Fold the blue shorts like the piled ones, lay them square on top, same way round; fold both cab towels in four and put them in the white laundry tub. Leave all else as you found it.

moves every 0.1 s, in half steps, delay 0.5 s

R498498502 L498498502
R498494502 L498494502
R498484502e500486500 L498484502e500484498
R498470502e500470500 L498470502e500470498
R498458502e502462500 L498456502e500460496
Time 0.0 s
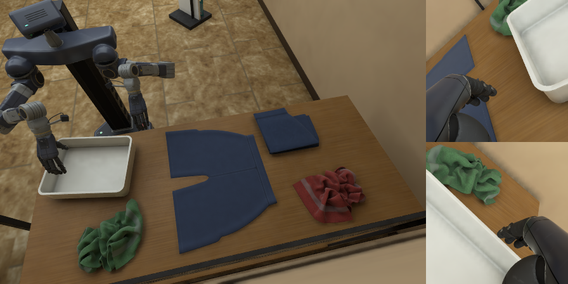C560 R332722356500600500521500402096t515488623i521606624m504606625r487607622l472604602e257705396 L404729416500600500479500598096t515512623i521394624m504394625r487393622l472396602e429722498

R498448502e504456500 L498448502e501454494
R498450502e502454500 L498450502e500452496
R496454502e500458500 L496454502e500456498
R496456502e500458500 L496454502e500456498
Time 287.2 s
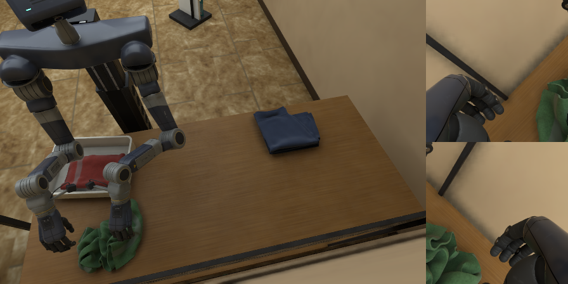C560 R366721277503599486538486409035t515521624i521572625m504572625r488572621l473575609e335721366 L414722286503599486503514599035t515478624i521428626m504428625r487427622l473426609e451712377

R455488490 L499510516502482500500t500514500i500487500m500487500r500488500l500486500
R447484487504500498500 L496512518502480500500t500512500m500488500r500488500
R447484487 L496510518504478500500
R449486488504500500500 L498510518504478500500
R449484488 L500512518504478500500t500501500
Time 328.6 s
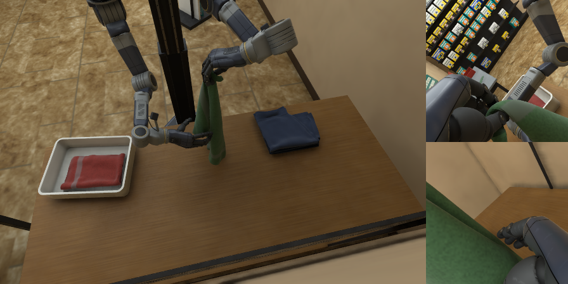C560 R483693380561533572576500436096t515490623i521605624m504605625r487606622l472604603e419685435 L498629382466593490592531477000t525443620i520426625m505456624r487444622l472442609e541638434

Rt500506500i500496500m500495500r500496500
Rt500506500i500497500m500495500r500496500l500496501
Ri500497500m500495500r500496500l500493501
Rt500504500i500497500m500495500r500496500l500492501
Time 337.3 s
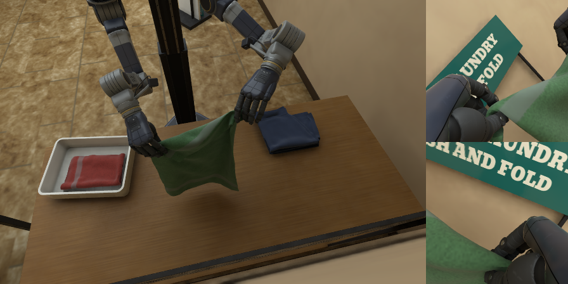C560 R457656333540590484520474406000t515538625i523553627m505553628r488547621l473549609e419673420 L520631347482590461553543573000t524443620i521426625m505454625r487444622l472442609e550644444

hold
hold
hold
hold
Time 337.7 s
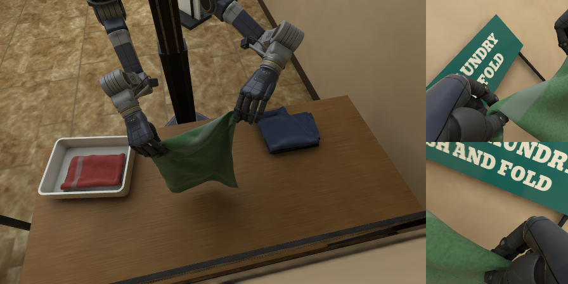C560 R457656333540590484520474406000t515538625i523553627m505553628r488547621l473549609e419673420 L520630347482590461553543574000t524443620i521426625m505454625r487444622l472442609e550644444

hold
hold
hold
hold
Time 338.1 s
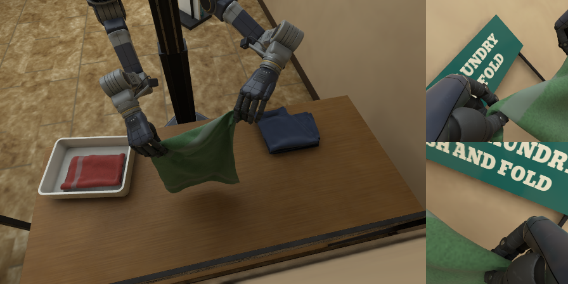C560 R457656333540590484520474406000t515538625i523553627m505553628r488547621l473549609e419673420 L520630347482590461553543573000t524443620i521426625m505454625r487444622l472442609e550644444

hold
hold
hold
hold
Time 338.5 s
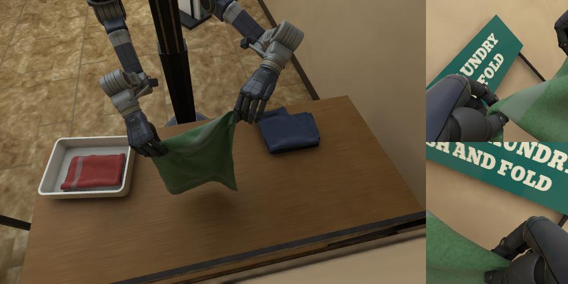C560 R457656333540590484520474406000t515538625i523553627m505553628r488547621l473549609e419673420 L520630347482590461553543573000t524443620i521426625m505454625r487444622l472442609e550644444

hold
hold
hold
hold
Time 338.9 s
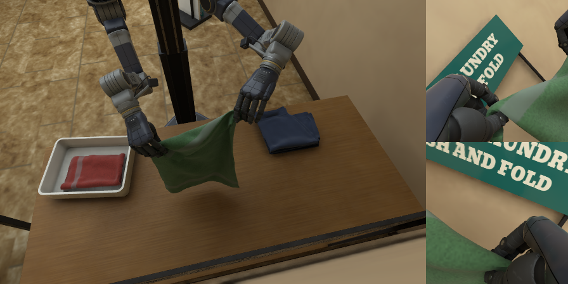C560 R457656333540590484520474406000t515538625i523553627m505553628r488547621l473549609e419673420 L520630347482590461553543573000t524443620i521426625m505454625r487444622l472442609e550644444

hold
hold
hold
hold
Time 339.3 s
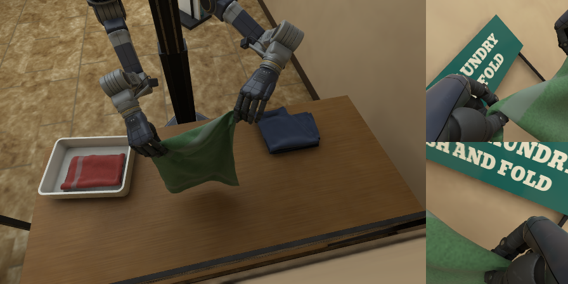C560 R457656333540590484520474406000t515538625i523553627m505553628r488547621l473549609e419673420 L520630347482590461553543573000t524443620i521426625m505454625r487444622l472442609e550644444

hold
hold
hold
hold
hold
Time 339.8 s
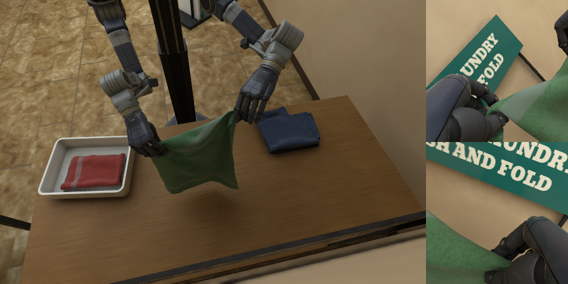C560 R457656333540590484520474406000t515538625i523553627m505553628r488547621l473549609e419673420 L520630347482590461553543573000t524443621i521426625m505454625r487444622l472442609e550644444

hold
R503500484498500500500 L501500484498494502500
R507502466494500499500 L507502466496486504500
R508504458492500497500 L508504458496482504500
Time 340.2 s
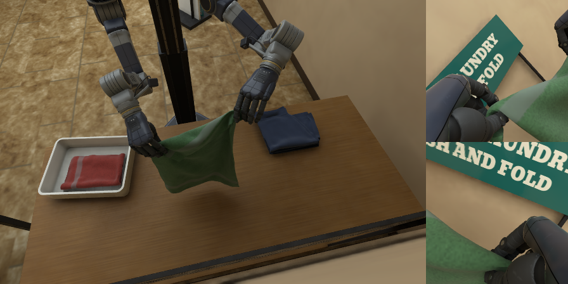C560 R457656333540590484520474406000t515538625i523553627m505553628r488547621l473549609e419673420 L520630347482590461553543573000t524443621i521426625m505454625r487444622l472442609e550644444

R508504458492500497500 L506504458496482504500
R505502460492500497500 L507502460494482503500e491494489
R507502462492500499500 L507500462494482503500
R507502464492502499500 L507504464496484504500
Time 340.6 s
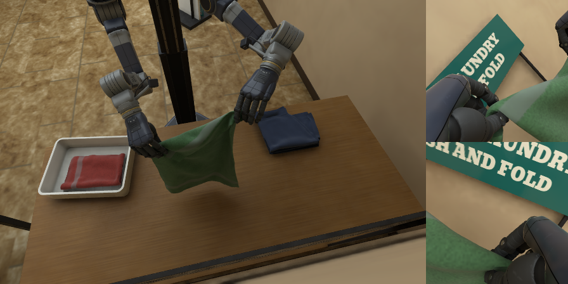C560 R458656332540590483520473406000t515538625i523553627m505553628r488547621l473549609e419672419 L520630345482590460551543574000t524443621i521426625m505454625r487444622l472442609e550644443

R507506464492502497500 L505506464496486502500
R505508462492500497500 L503506462494488501500
R505508462492500497500 L505508462494488501500
R505508462492500497500 L505508464496486502500
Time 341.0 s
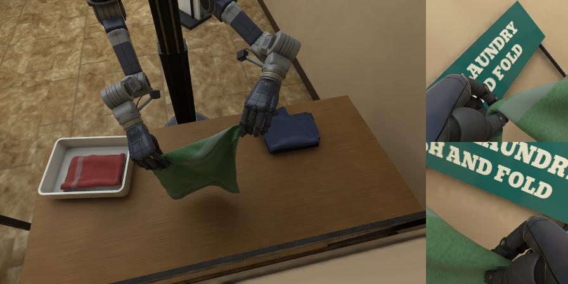C560 R460658322541589479520468407000t515538625i523553627m505553628r488547621l473549609e419669417 L523632335485588455539547579000t524443621i521426625m505453625r487444622l472442609e548644441

R505506464492500497500 L505506464496486502500
R505508466492500499500 L505506464496486502500
R505508466492502499500 L505508466496486502500
R504514474494502498500 L502514474494488501500
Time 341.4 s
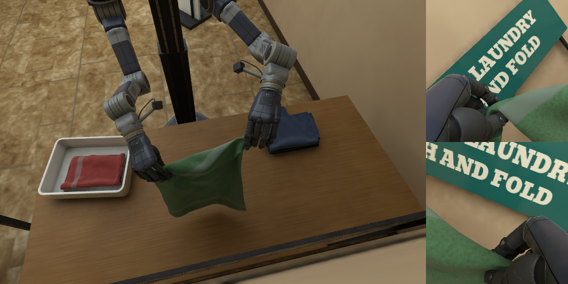C560 R462659314542587474520464409000t515538625i523553627m505553628r488547621l473549609e419666414 L524633327488586451531550581000t524443621i521426625m505453625r487444622l472442609e544643438

R502518482494500498500 L502518482494490501500
R501520486494500499500 L501522488494490499500
R501520490494500499500 L499522492496492500500
R498526506 L496526506
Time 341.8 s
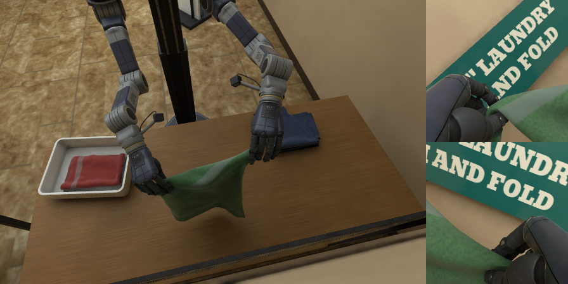C560 R463661303543585469520458411000t515538625i523554627m505553628r488547621l473549609e418661411 L527635317492585447520553582000t524443621i521426625m505453626r487444622l472442609e540641434

R494534524 L494532522498498500500e511530517
R493532540 L493532540500500500500e520536528
R490526549500502502500 L490528551504504500500
R488524551 L489524555504504500500
